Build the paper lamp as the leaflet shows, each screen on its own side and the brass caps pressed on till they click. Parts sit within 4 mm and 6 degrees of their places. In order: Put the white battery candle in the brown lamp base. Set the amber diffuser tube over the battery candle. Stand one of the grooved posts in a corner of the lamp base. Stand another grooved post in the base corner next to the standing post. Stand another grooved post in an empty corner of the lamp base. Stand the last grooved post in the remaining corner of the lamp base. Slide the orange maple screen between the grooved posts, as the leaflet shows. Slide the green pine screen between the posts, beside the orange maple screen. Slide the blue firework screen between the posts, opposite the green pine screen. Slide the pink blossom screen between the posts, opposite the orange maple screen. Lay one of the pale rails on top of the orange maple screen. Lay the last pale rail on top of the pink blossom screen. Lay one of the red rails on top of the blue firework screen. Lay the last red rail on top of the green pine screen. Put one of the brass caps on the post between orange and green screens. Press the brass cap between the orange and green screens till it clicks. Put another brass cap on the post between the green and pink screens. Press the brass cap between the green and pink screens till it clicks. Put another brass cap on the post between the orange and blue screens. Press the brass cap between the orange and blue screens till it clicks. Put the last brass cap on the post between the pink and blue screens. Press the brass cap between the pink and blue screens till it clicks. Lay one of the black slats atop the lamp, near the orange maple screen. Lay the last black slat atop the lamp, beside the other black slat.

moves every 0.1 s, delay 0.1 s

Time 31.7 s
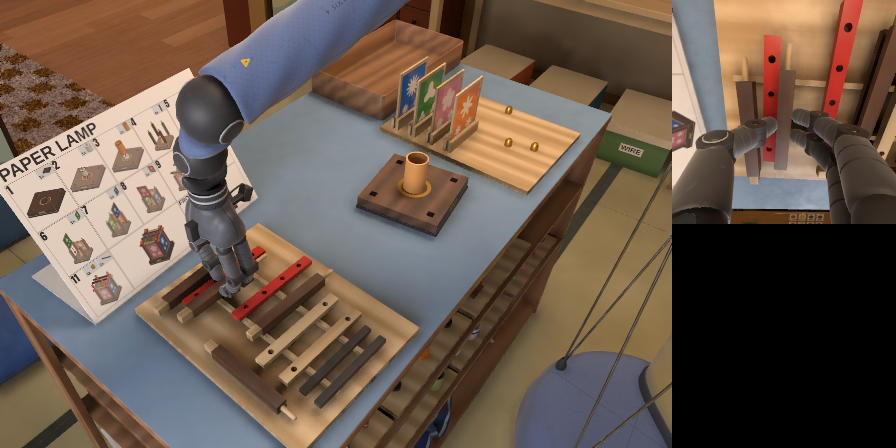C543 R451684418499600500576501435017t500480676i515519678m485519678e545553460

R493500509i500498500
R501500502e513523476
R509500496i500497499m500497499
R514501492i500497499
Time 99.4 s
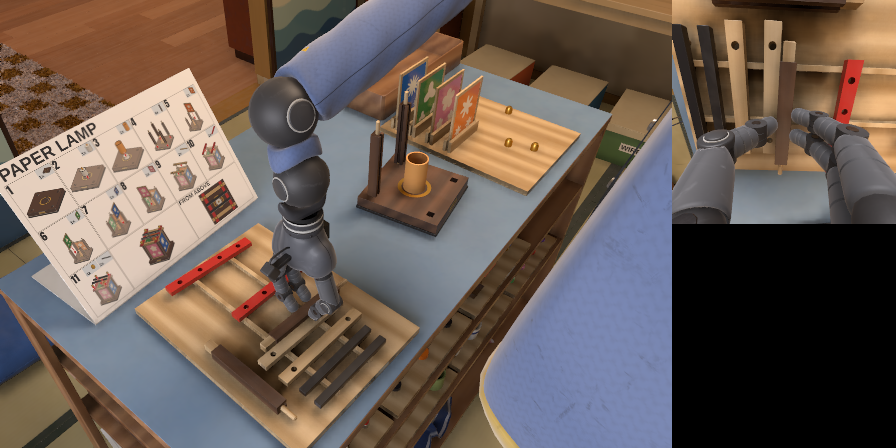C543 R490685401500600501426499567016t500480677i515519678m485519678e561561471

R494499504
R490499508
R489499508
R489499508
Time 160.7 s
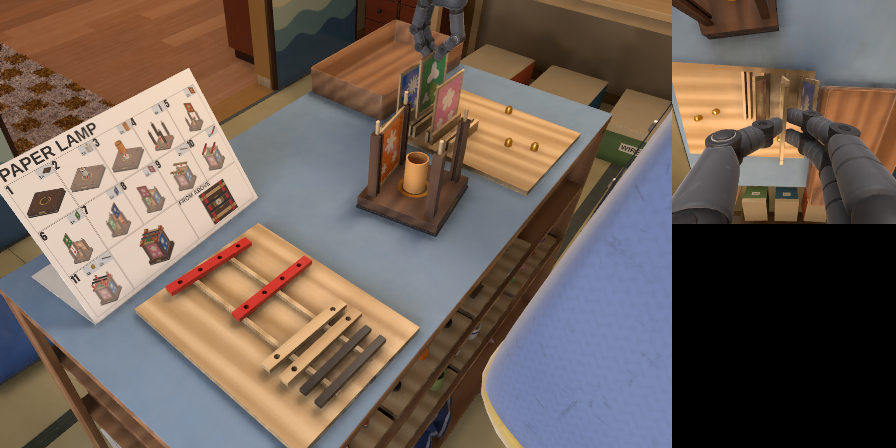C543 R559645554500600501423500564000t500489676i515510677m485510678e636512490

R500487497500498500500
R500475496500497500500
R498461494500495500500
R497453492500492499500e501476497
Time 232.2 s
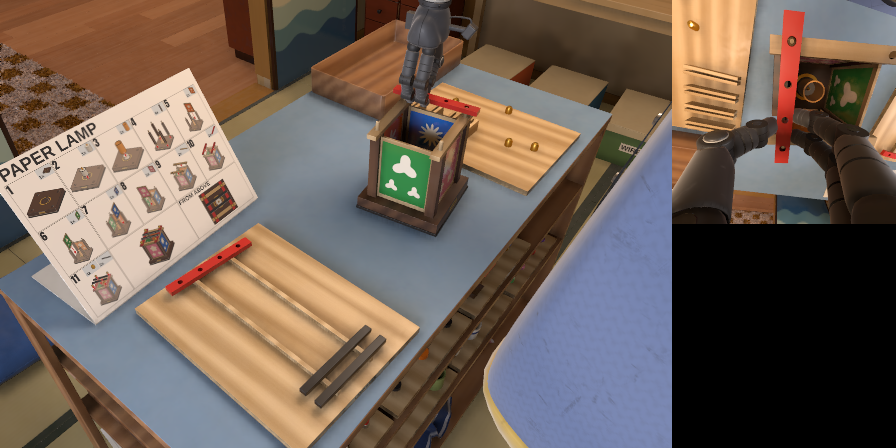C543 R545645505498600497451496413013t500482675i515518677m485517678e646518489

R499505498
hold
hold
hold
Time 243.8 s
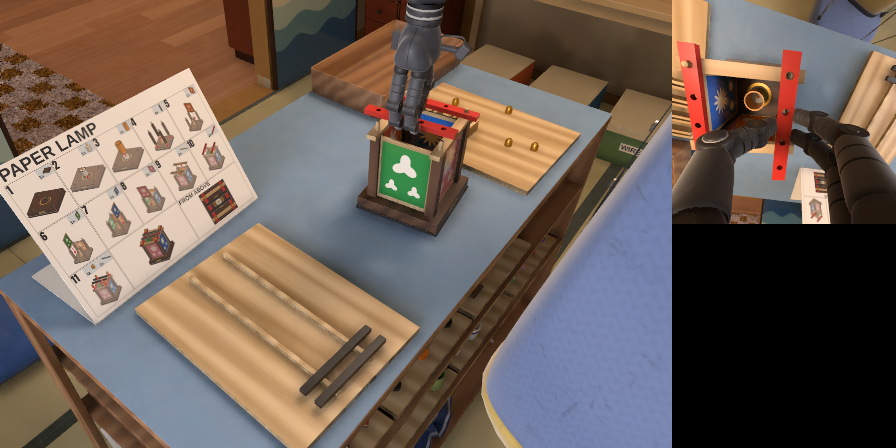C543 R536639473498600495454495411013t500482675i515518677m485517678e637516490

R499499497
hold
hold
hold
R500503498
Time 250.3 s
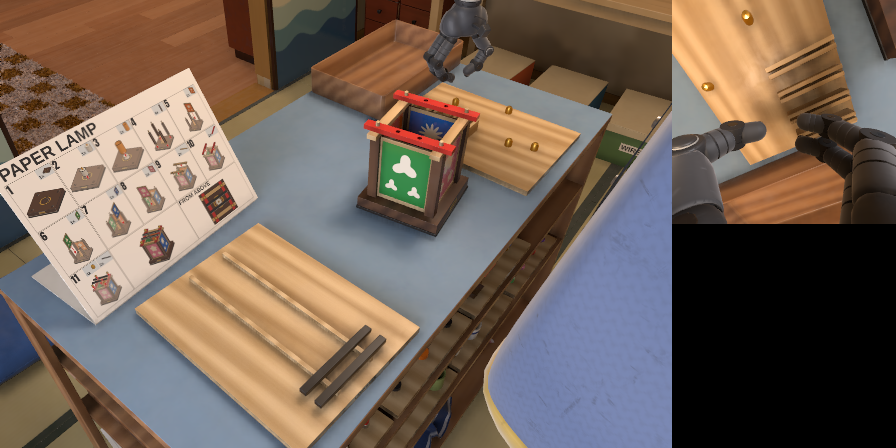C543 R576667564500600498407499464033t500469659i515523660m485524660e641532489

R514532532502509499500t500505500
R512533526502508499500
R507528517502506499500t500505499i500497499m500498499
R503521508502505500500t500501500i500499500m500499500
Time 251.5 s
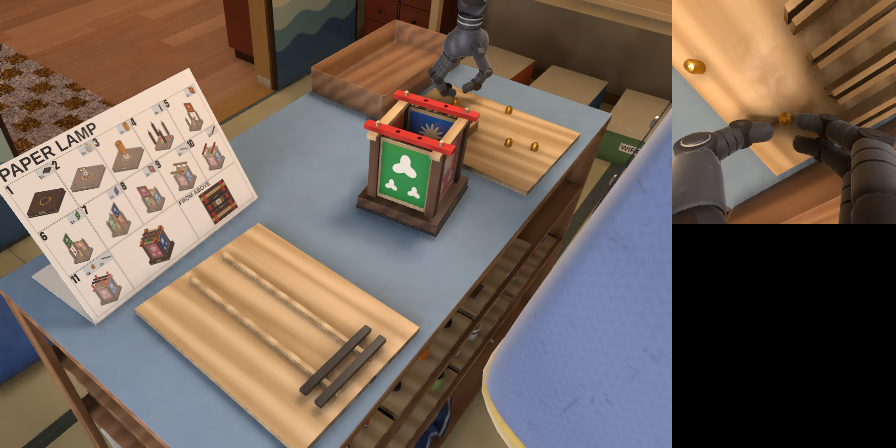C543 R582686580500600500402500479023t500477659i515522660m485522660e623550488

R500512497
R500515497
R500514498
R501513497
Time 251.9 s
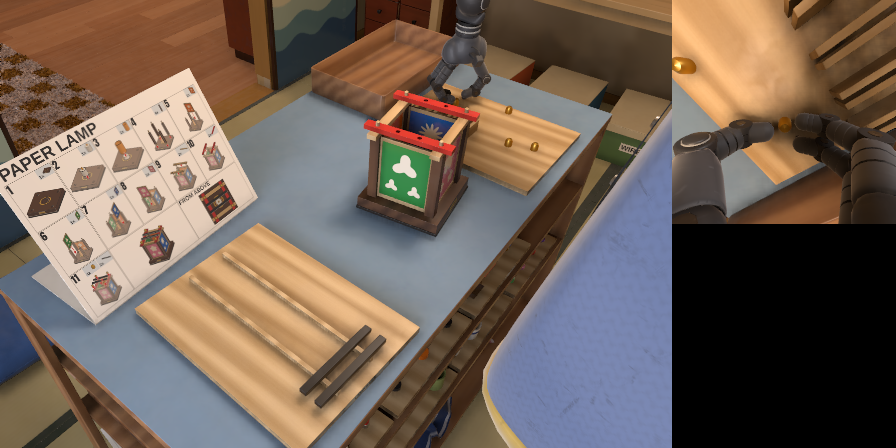C543 R582691580501600501402501479023t500477659i515522660m485522660e621553488

R501510497
R500504497
R500501497
Rt500505501i500496501m500496501
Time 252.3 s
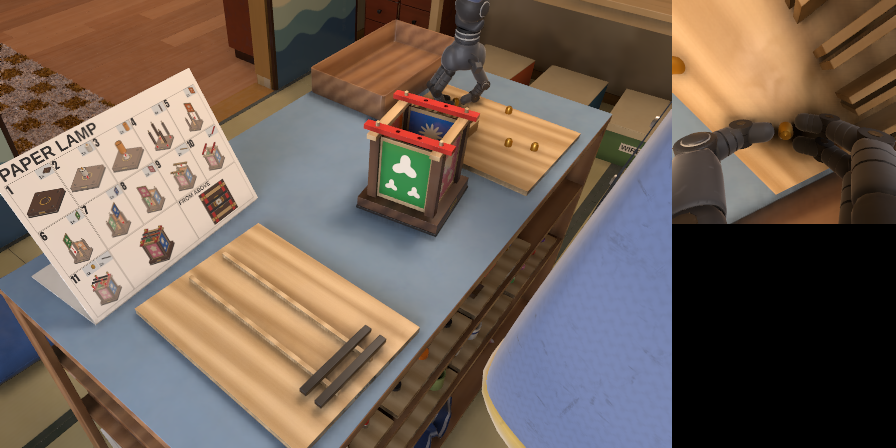C543 R582694580501600501402501479022t500477658i515521659m485522659e618557487

hold
Rm500496501
Rt500503500i500495500m500495500
Rt500503500i500495500m500495500
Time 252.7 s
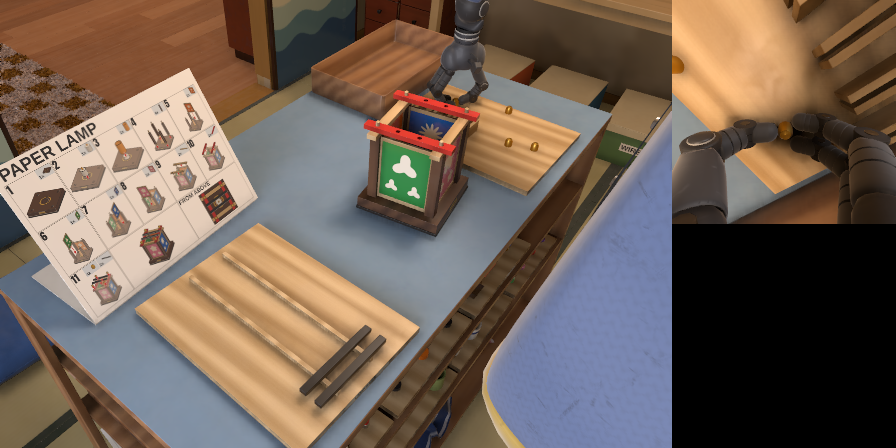C543 R582694580501600501402501479014t500481659i515518660m485518660e618557487

Rm500495500
Rt500503500i500496500m500496500
Rt500498501i500501501m500496501
Rt500498500m500496500
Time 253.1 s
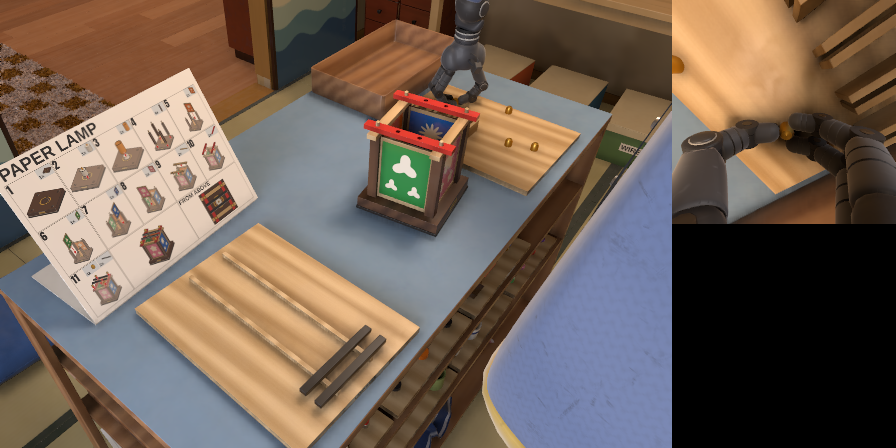C543 R582694580501600501402501479007t500484658i515514659m485513660e618557487

Rt500499500i500500501m500501500
Rt500502499i500499500m500501500
Rt500504499i500498500m500500499
Rt500505498i500497499m500498499
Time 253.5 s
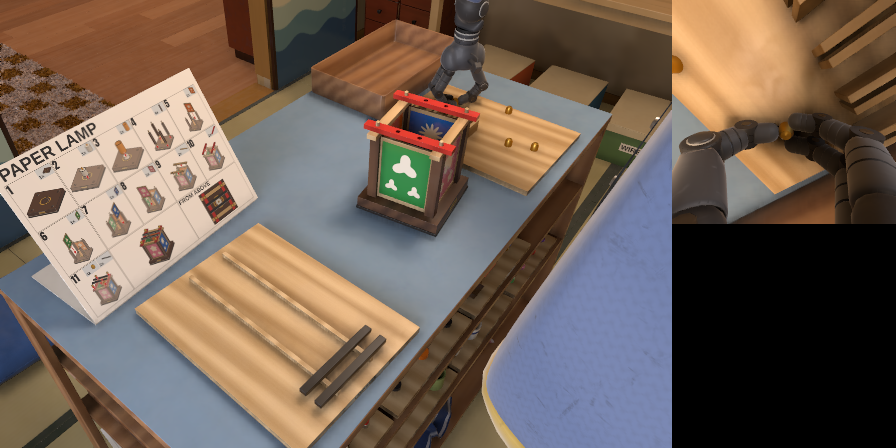C543 R582695580501600501402501479007t500483658i515514659m485512659e618557487

hold
Rm500497499
R502499497t500503499i500497499
R502498497
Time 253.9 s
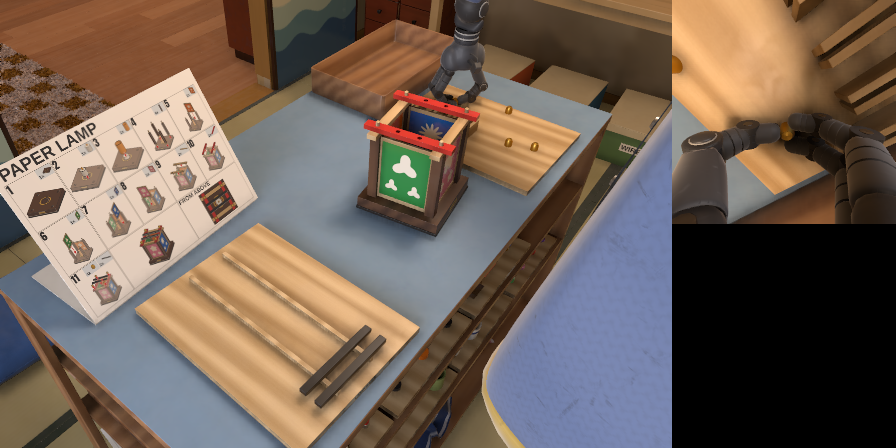C543 R582695580501600501402501479005t500485657i515513659m485511659e618557487

hold
R501496497
R500493497
R500488497
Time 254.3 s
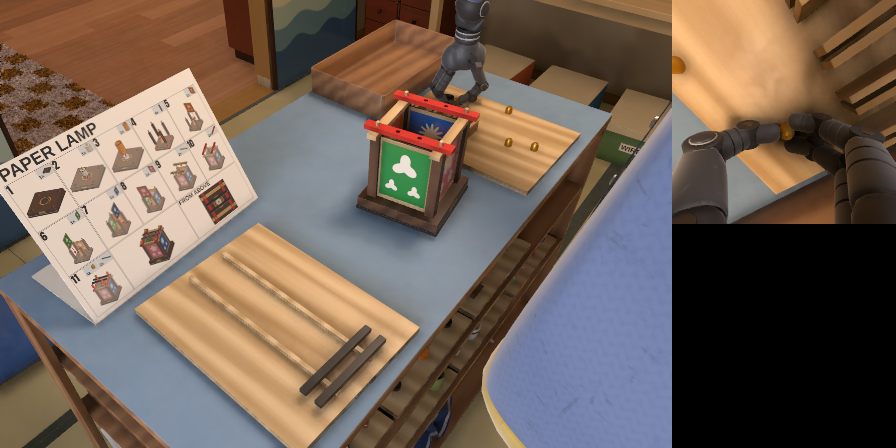C543 R582694580501600501402501479005t500485657i515513659m485511659e618557487

R500484497
R500482497
R500483497
R500487497
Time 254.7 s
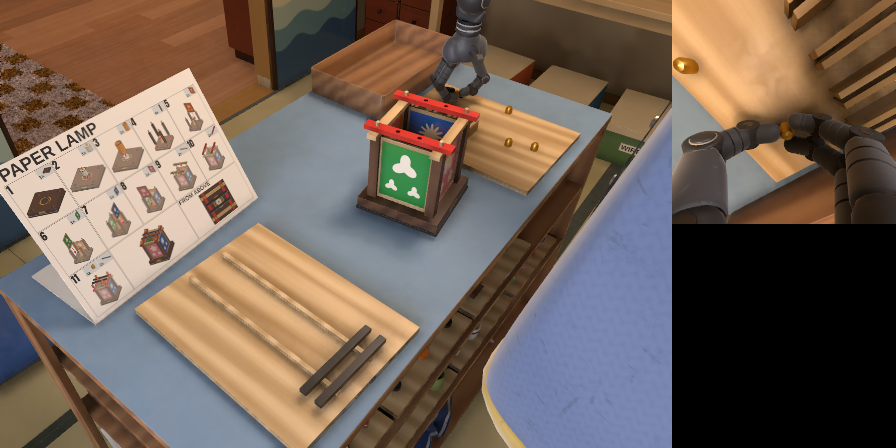C543 R582688580501600501402501479005t500485658i515513659m485511659e622552488

hold
hold
hold
hold
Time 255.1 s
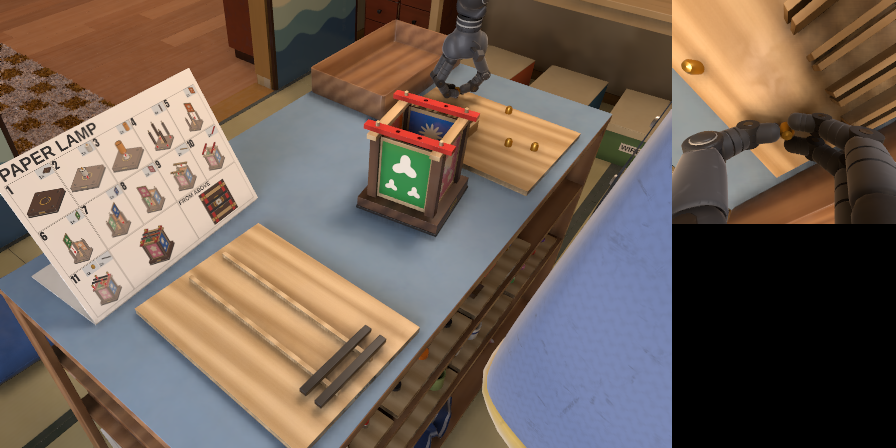C543 R582687579501600501402501479005t500485658i515513659m485511659e623551488

R501497498
hold
R501497497
hold
hold
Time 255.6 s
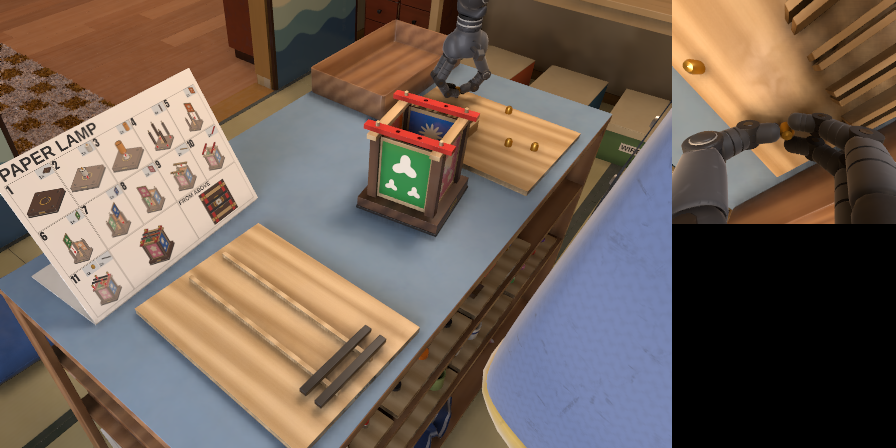C543 R582686579501600501402501479005t500485658i515513659m485511659e624550488

hold
R497489492500498500500
R492479485500496500500
R487470476500495500500e516477503
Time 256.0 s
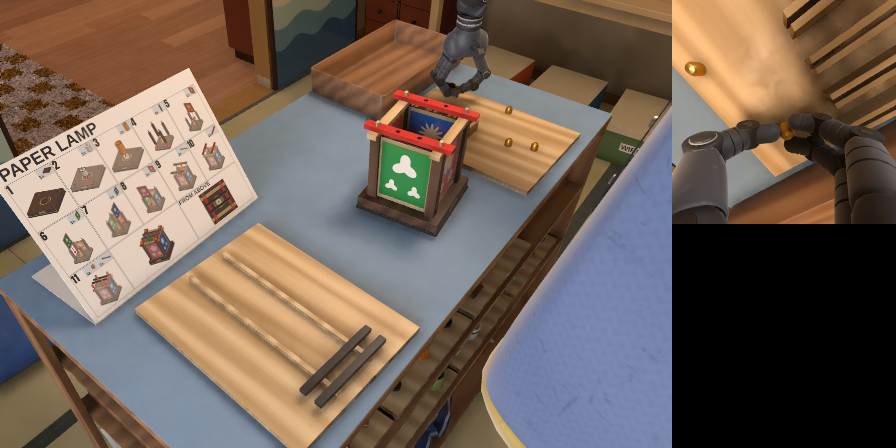C543 R581684578501600501403501477005t500485658i515513659m485511659e625549488

R482467467500494500500
R478464463500493500500
R476465460499493500500
R475466460498493500500
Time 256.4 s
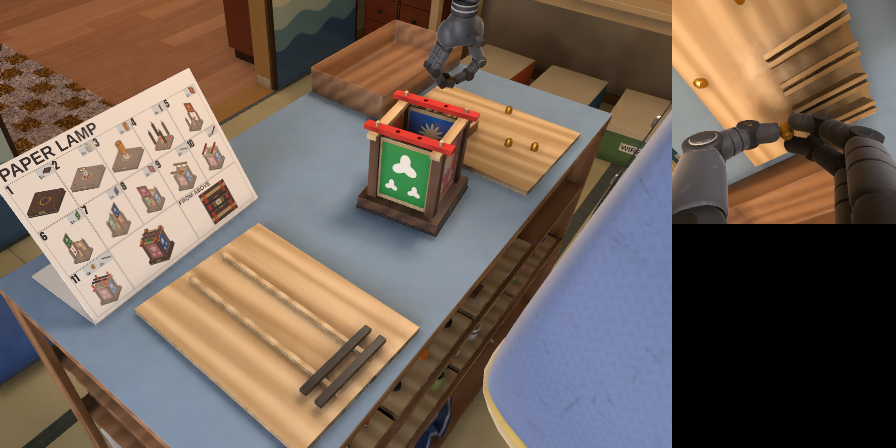C543 R573671565501600502405502468005t500485658i515513659m485511659e637537489

R475467459498494500500e506482500
R475467459499494500500e505483500
R475467458499494500500e503484500
R474469457499494500500
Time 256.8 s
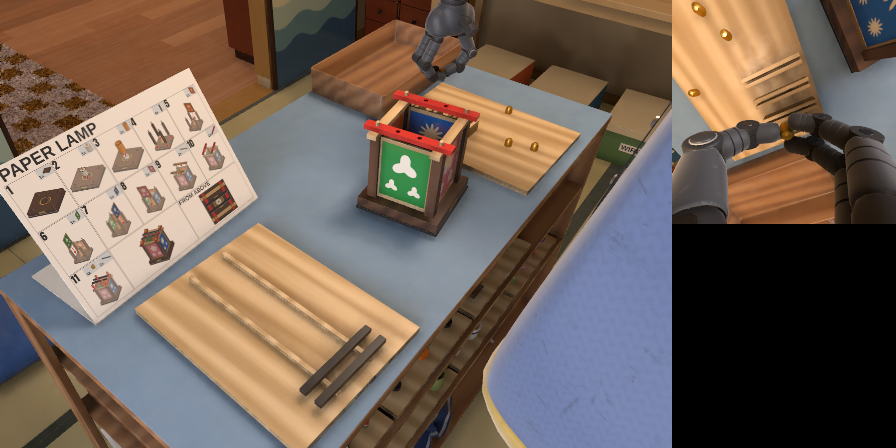C543 R563657548501600502409501460005t500485658i515513659m485511659e644528489

R474470456498493500500i500496499
R473470457498493500500
R474472456499494500500
R473473456499494500500e489489501
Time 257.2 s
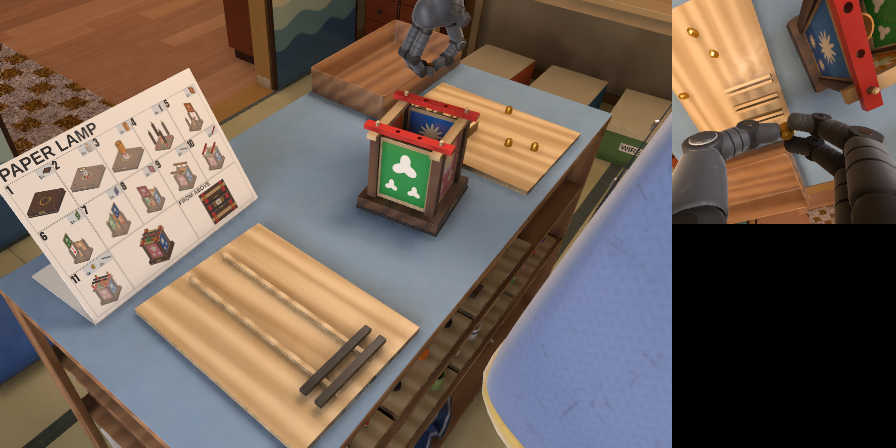C543 R552645530500600502413501451005t500485658i515513659m485511659e646522489

R473474455499493500500e484478501
R472476454499493500500e481474501
R472478453498493500500e480481501
R471479453498493500500
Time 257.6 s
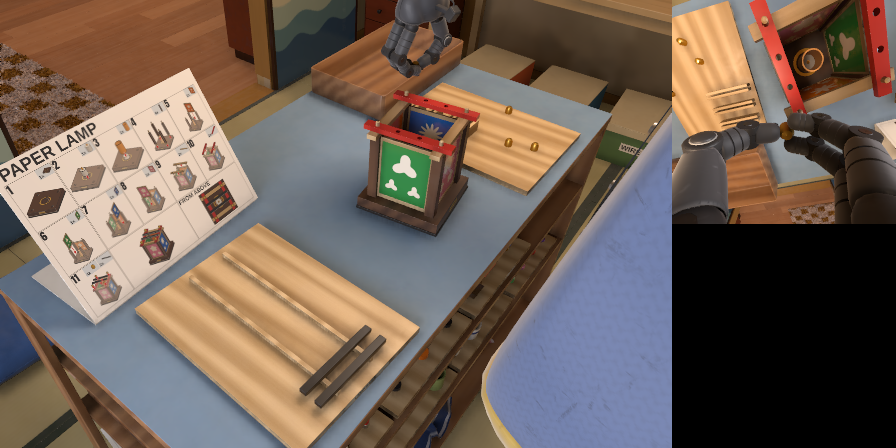C543 R541635512500600502418501443005t500485658i515513659m485511659e641513489

R472485453499493499500
R471491452499492500500e472489501
R471498452499492500500e467484500
R475511458499492500500e470496501
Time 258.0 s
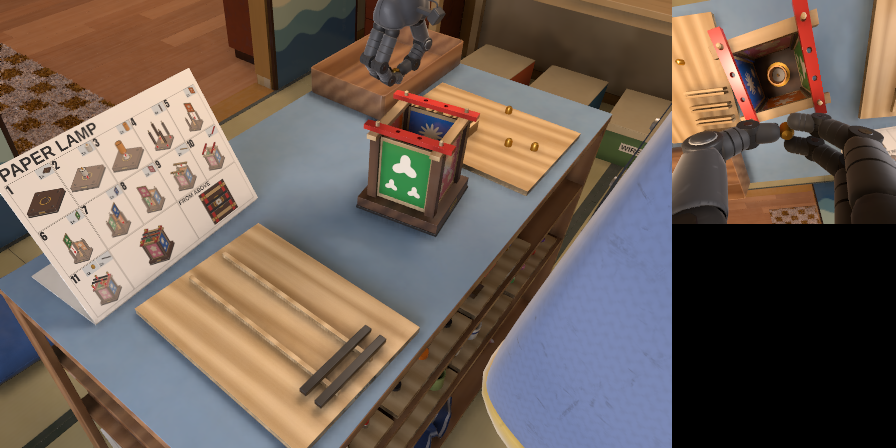C543 R529630492500600501425500434005t500485658i515513659m485511659e632508490

R481524467499493500500e476513502
R490527481499495500500e486516502
R496523492
R499512497500499501500
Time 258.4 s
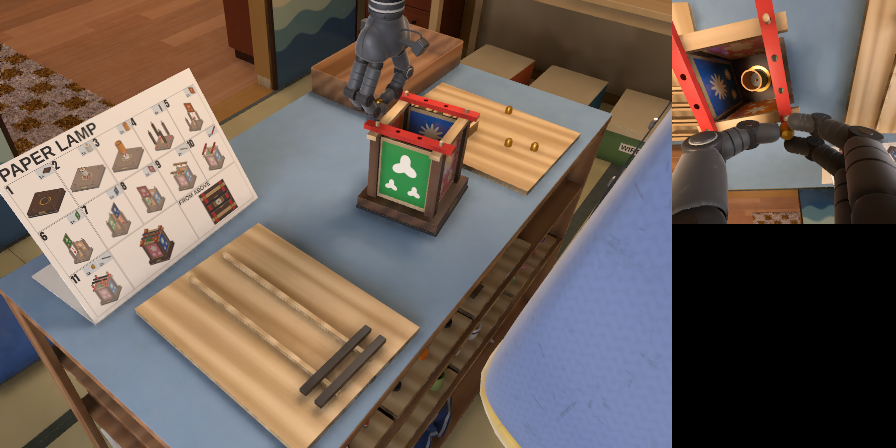C543 R522641481500600500431500428005t500485658i515513659m485511659e619510490

hold
hold
hold
hold
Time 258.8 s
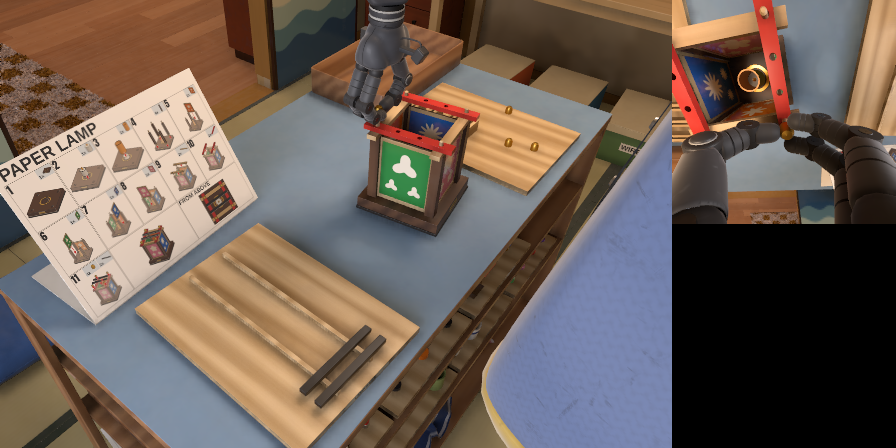C543 R522642481500600500431500427005t500485658i515513659m485511659e620511490

Ri500495497
hold
hold
hold
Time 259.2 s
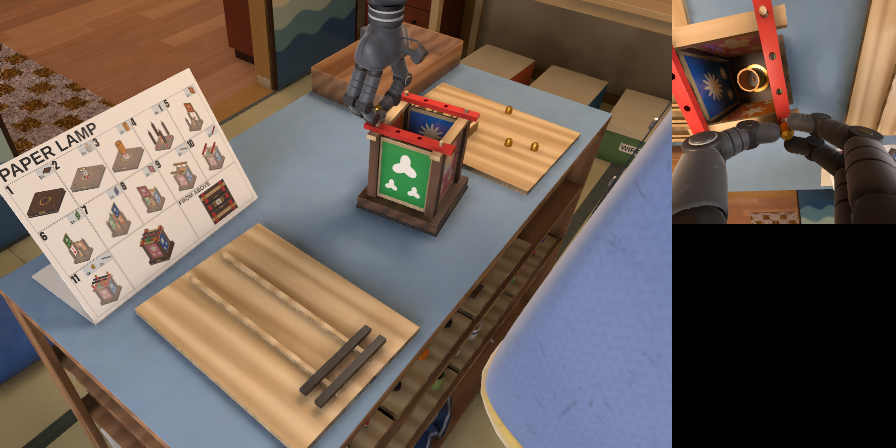C543 R522642481500600500431500427005t500485658i515513659m485511659e620511490

hold
R499499499
hold
Rt500502500i500497499m500499500
hold
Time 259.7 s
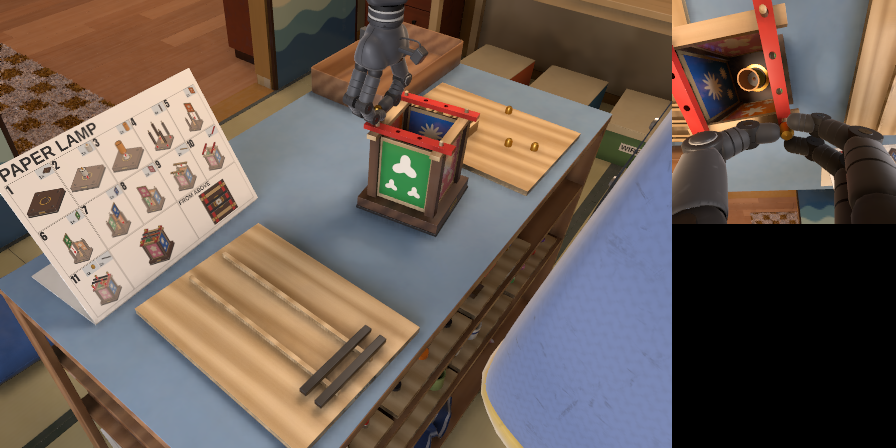C543 R522642481500600500431500427005t500485658i515512659m485511659e620511490

hold
R501503499t500503499m500498500
R501507500
R501507500
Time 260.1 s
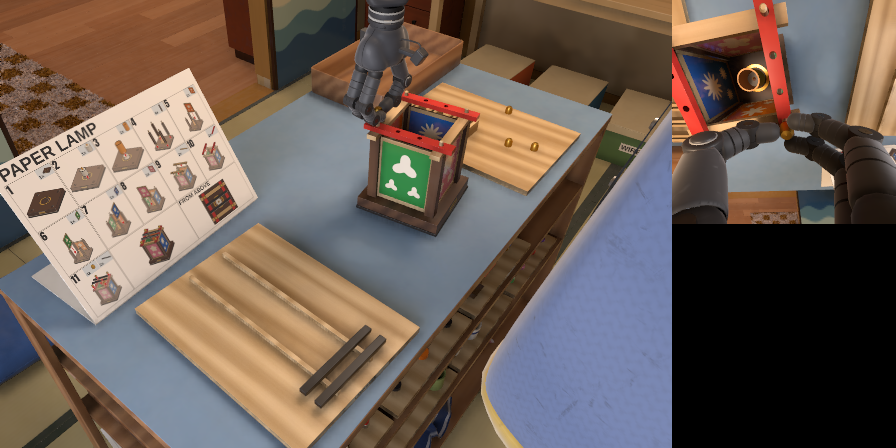C543 R522644481500600500431500427005t500484659i515513659m485511660e620511490

R500505499
R500505498
R500504497
R500502498
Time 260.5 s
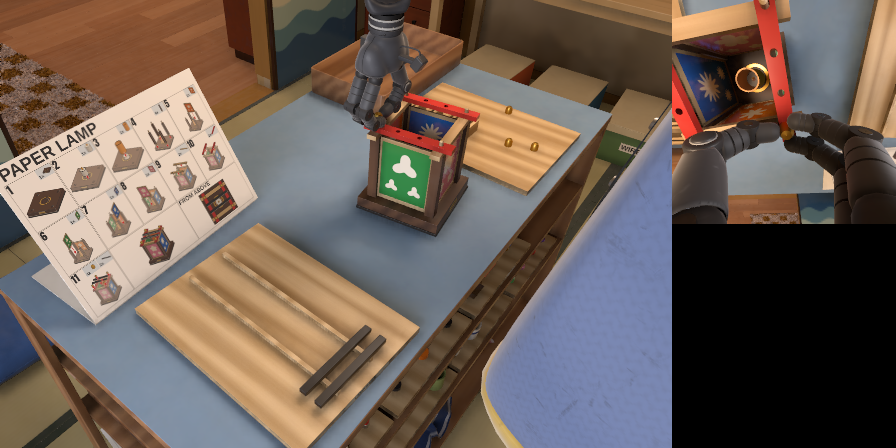C543 R522647482500600500431500427005t500484659i515513659m485511660e619513490

R500499498501500500500
hold
hold
R499499499
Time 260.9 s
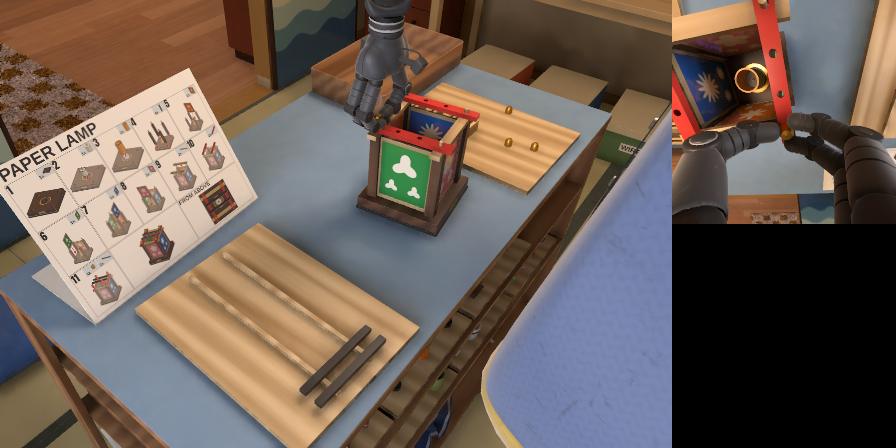C543 R522647482500600501431500427005t500484659i515513659m485511660e619514490

hold
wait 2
R500499498
R500500498t500502499i500498499m500498499
Rt500501500i500499500m500499500
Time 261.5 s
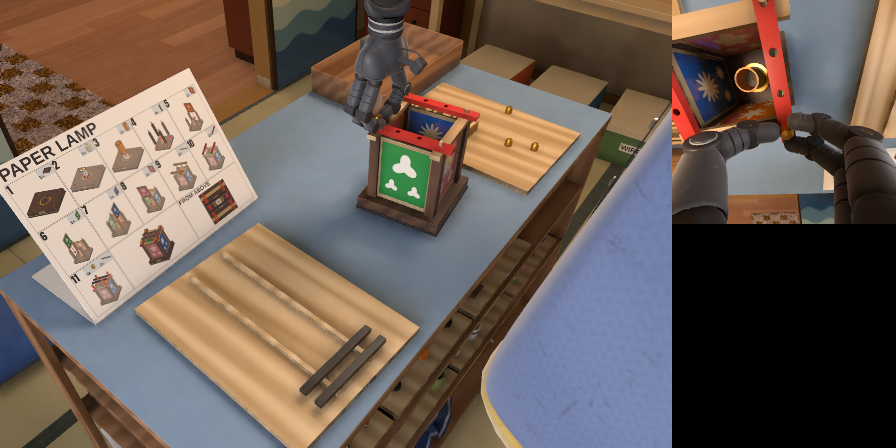C543 R522647482500600501431500427005t500484659i515513659m485511660e619514490

R500499499t500499500i500501500m500501500
Rt500498500i500502500m500502500
Rt500496500i500504500m500504500
Rt500495500i500504500m500505500
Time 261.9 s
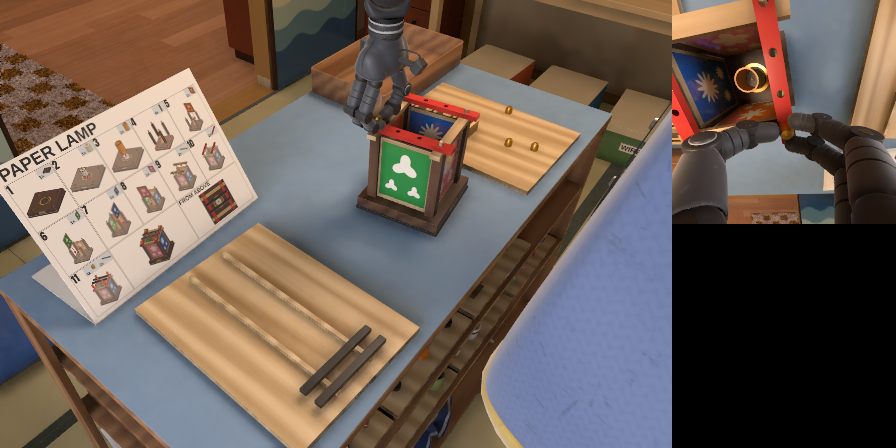C543 R522647482500600501431500427007t500483659i515514660m485512660e619514490

Rt500494500i500507500m500509500
Rt500497500i500505500m500507500
Ri500503500
hold
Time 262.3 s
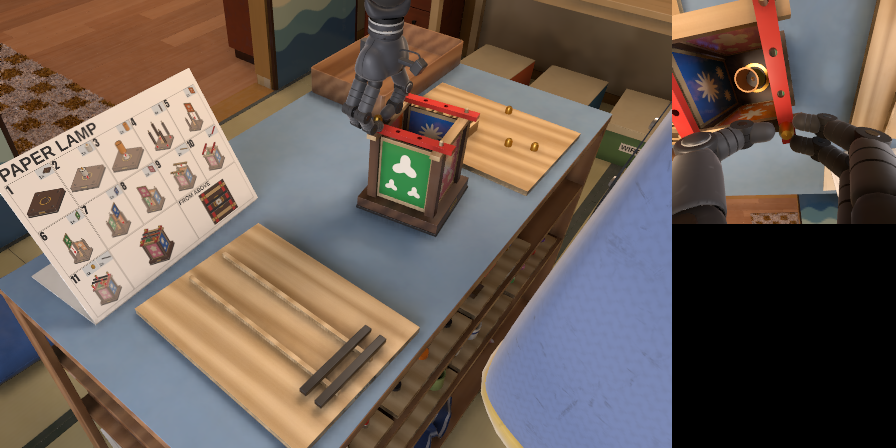C543 R522647482500600501431500427020t500477659i515520660m485520660e619514490

R500497498
R499490497
R497484496
R494484493
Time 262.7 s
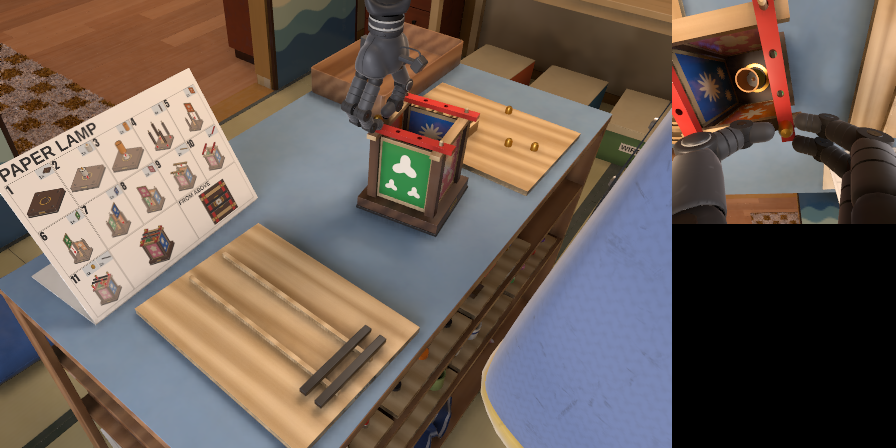C543 R522645481500600501431500427021t500477659i515521660m485521660e619513490

R492489490e491494499
R492496490500500499500
R494503493
R497508496
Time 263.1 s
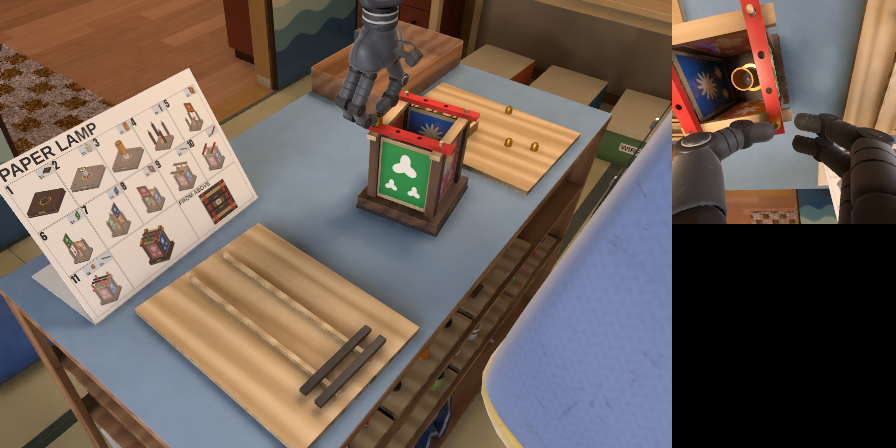C543 R519642478500600501431501427021t500477659i515521660m485521660e616510490

R500508498
hold
R500504498
Rt500497503
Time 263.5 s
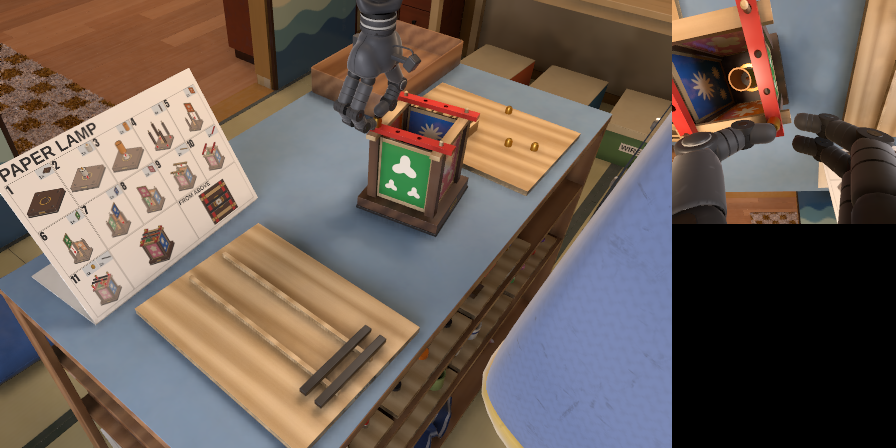C543 R519644478500600501431501427019t500479656i515521660m485521660e615512490

Rt500497504
hold
Rt500496505
R501502498t500496505
R502490499499499501500t500495506
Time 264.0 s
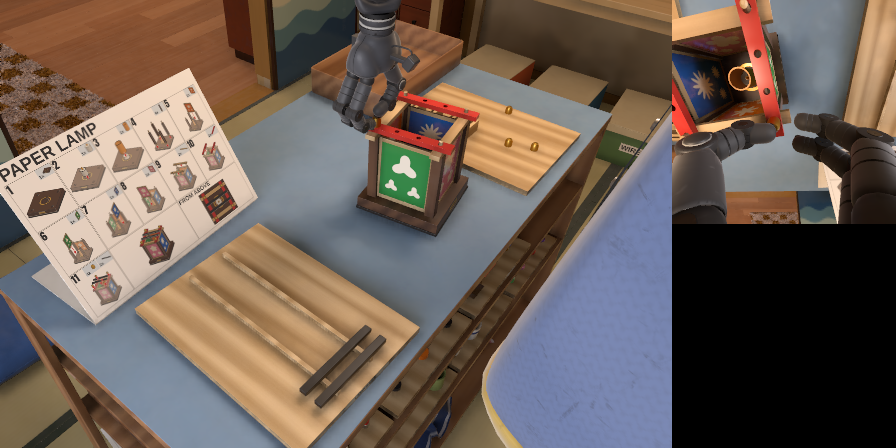C543 R518644478501600501431501427019t500479656i515521660m485521660e614512490

R505477500499497501500t500494505i500501500m500501500
R517469507499493500500t500498501
R532471514500488500500t500501498e536480498
R544481520500485500500t500502497e545484497
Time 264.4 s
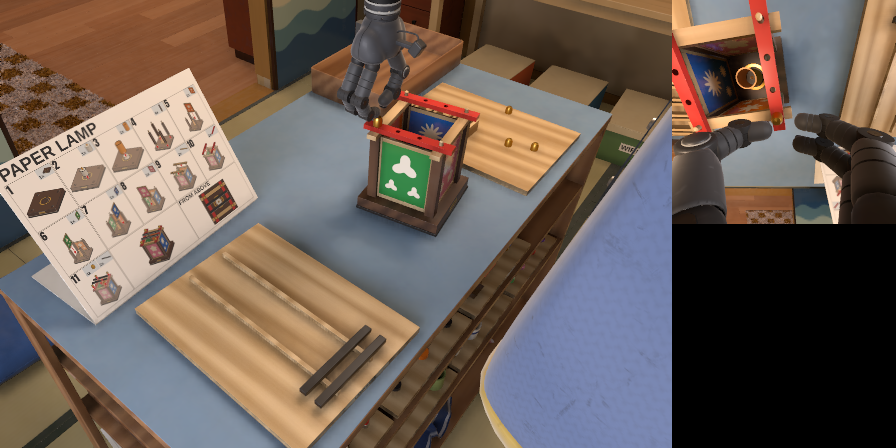C543 R521636480500600501435500424025t500474662i515522660m485522660e620507490

R549491522500485500500t500502498
R551500524500486499500
R550504525500486499500
R549507525500487499500e544503493
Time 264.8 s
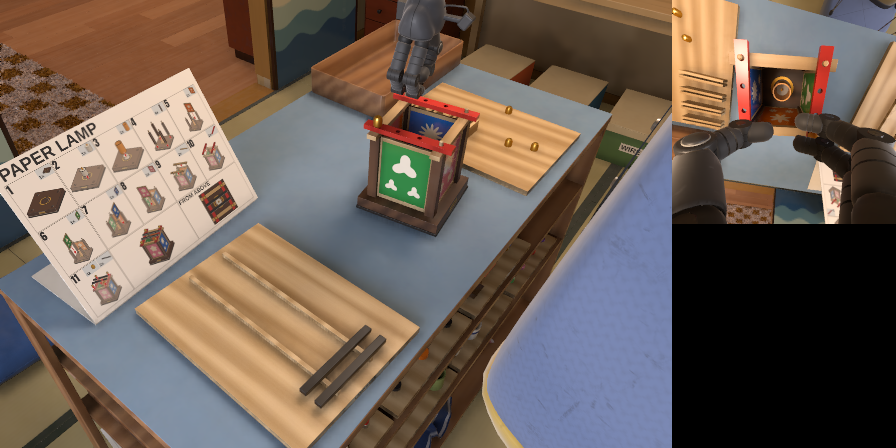C543 R542632489500600500453500412023t500476659i515522660m485522660e641503488

R549509524500487499500e542503492
R549511523500487499500e542505491
R550513523500488500500e540509490
R549515524500488500500e537510490
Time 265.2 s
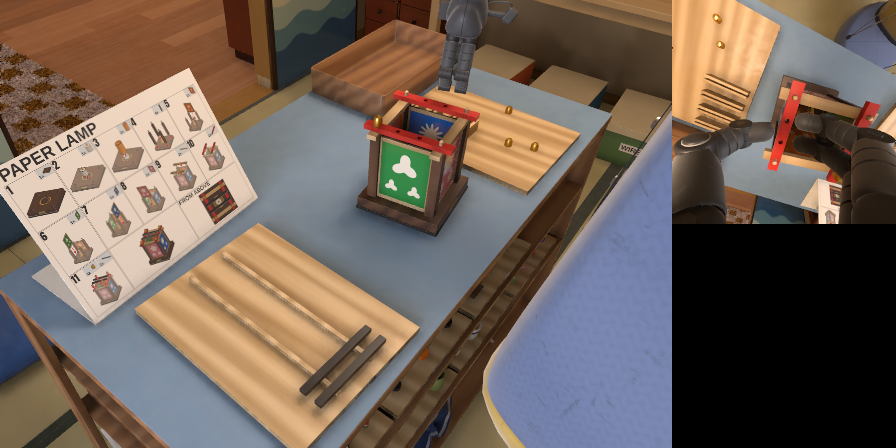C543 R563636500500600499471499404023t500476659i515522660m485522660e660505485

R548517524501488500500e533512490
R547520523501488499500e534523490
R547522522501488499500e533524489
R546524521501488500500e528522489
